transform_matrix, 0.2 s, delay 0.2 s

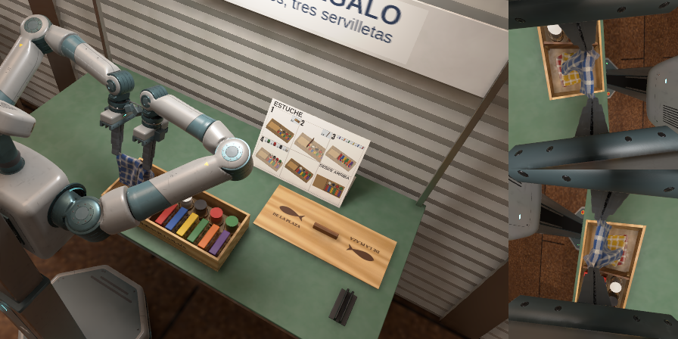R 383 -173 241, -30 -1 -95, 95 2 -30, 2. L 377 -42 242, -30 -1 -95, -95 -7 30, 2. Base. Camera -308 -882 1390, 59 26 -77, 49 -87 8
right matrix: -0.020 0.953 -0.304 0.383 1.000 0.018 -0.007 -0.173 -0.001 -0.304 -0.953 0.241; gripper: 0.002
left matrix: 0.071 -0.950 -0.305 0.377 -0.997 -0.071 -0.011 -0.042 -0.011 0.305 -0.952 0.242; gripper: 0.002
base: 0.000 0.000 0.000

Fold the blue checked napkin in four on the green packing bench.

right matrix: -0.016 0.951 -0.309 0.381 1.000 0.014 -0.008 -0.174 -0.003 -0.309 -0.951 0.241; gripper: 0.003
left matrix: 0.067 -0.949 -0.308 0.376 -0.998 -0.068 -0.007 -0.042 -0.014 0.308 -0.951 0.242; gripper: 0.003
